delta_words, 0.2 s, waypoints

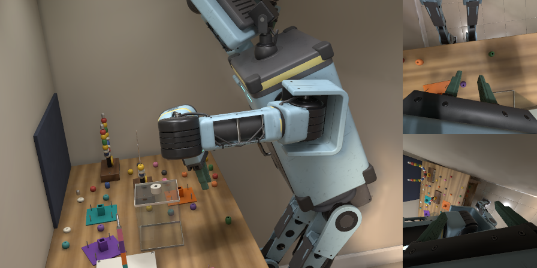R 196 282 1688, -35 94 -3, 71 28 64, 110. L -28 658 1229, 25 97 -5, -18 0 -98, 37. Base. Camera 765, -2 37 93, 100 6 0

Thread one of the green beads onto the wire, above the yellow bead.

L right 29 down 30 near 29 cw 10 B500500500
